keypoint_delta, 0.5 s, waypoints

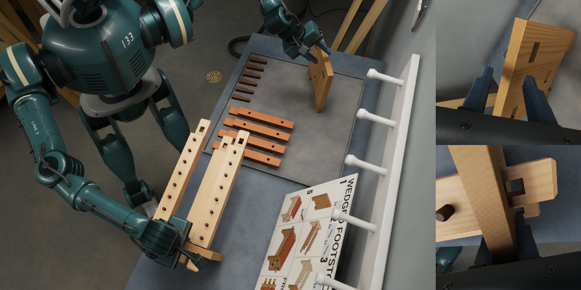R -151 904 246, 8 98 20, -36 21 -91, 18. L 269 821 808, 71 71 2, -71 71 -3, 39. Base. Camera 1863, -6 86 51, 100 7 0

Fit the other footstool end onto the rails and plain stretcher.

R498502497497501493510495526 L534468512430528496451557496 B500500500
